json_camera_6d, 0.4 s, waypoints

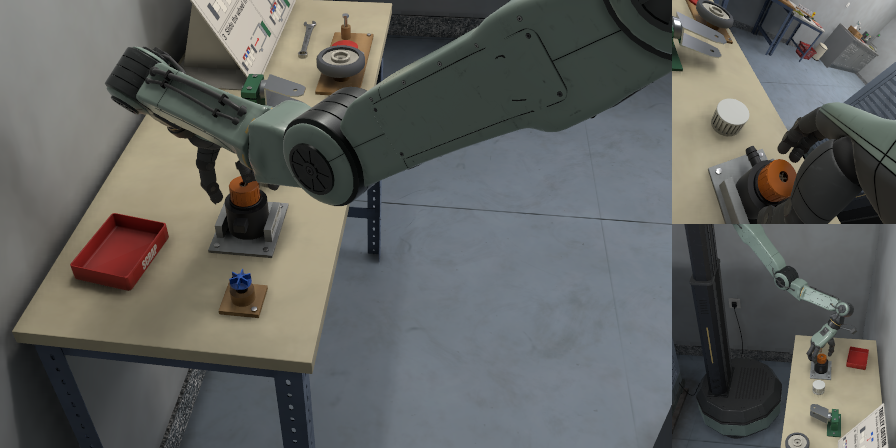R -144 -62 1177, 3 75 66, 90 -31 32, 71, tips 19 11 148, 31 101 150, 8 101 150, -13 49 80. Camera 1657, -3 -75 -66
{"arm": {"position": [-0.144, -0.062, 1.177], "rotation": [-0.442, -0.580, 0.684, 0.896, -0.311, 0.316], "gripper": 0.071, "thumb": [0.019, 0.011, 0.148], "index": [0.031, 0.101, 0.150], "middle": [0.008, 0.101, 0.150], "ring": [-0.013, 0.049, 0.080]}}

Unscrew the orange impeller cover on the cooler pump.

{"arm": {"position": [-0.144, -0.062, 1.177], "rotation": [-0.444, -0.581, 0.683, 0.896, -0.312, 0.317], "gripper": 0.059, "thumb": [0.019, 0.019, 0.148], "index": [0.031, 0.093, 0.150], "middle": [0.008, 0.094, 0.150], "ring": [-0.013, 0.049, 0.079]}}
